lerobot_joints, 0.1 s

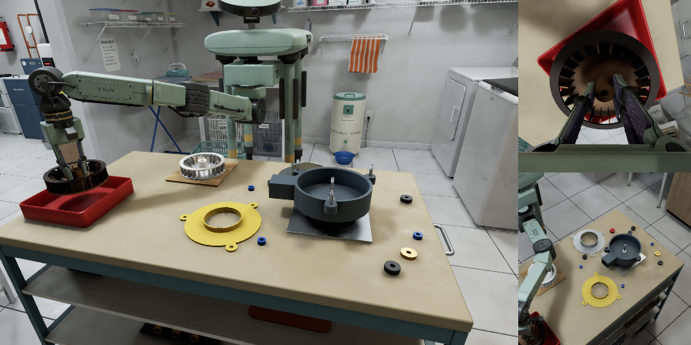R joints 6 109 91 47 75 102 -116, 793 -337 108, 0 0 -100, 88 -48 0, 27. Torso joints 619. Base. Camera 1408 383 456, -87 -26 -42, -27 96 -3
{"j1.pos": 5.9, "j2.pos": 108.7, "j3.pos": 91.2, "j4.pos": 47.2, "j5.pos": 75.0, "j6.pos": 101.6, "j7.pos": -115.8, "grip.pos": 23, "t1.pos": 619.4, "forward.pos": 0.0, "left.pos": 0.0, "turn_left.pos": 0.0}

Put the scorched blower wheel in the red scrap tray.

{"j1.pos": 5.8, "j2.pos": 108.8, "j3.pos": 91.2, "j4.pos": 47.3, "j5.pos": 75.0, "j6.pos": 101.6, "j7.pos": -115.9, "grip.pos": 14, "t1.pos": 619.4, "forward.pos": 0.0, "left.pos": -8.6, "turn_left.pos": 0.0}
